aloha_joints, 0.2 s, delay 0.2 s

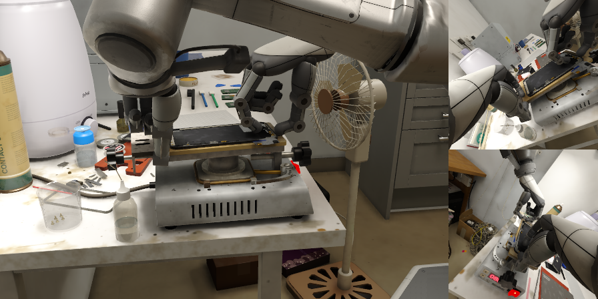R joints 85 7 -77 89 34 -90 95, 640 217 110, 20 1 -98, 98 7 20, 8, tips 17 33 123, 18 67 124, 7 47 80, -11 43 71. L joints 69 37 -24 46 97 -92 -68, 781 249 103, 2 -20 -98, -9 98 -20, 4, tips 17 -35 122, 19 -64 122, 7 -47 80, -11 -44 71. Torso joints 563. Camera 756 804 325, -9 -92 -38, -99 10 -2
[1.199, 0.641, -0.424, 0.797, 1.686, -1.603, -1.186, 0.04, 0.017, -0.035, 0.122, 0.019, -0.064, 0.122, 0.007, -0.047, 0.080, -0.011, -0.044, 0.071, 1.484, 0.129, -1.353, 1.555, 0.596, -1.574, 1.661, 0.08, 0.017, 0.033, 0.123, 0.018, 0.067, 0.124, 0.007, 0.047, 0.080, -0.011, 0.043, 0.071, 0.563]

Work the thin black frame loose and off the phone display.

[1.194, 0.634, -0.430, 0.786, 1.679, -1.598, -1.198, 0.08, 0.017, -0.035, 0.122, 0.017, -0.074, 0.128, 0.006, -0.047, 0.080, -0.011, -0.044, 0.071, 1.473, 0.193, -1.365, 1.614, 0.597, -1.502, 1.614, 0.00, 0.019, 0.044, 0.120, 0.018, 0.067, 0.123, 0.007, 0.047, 0.079, -0.011, 0.043, 0.071, 0.563]
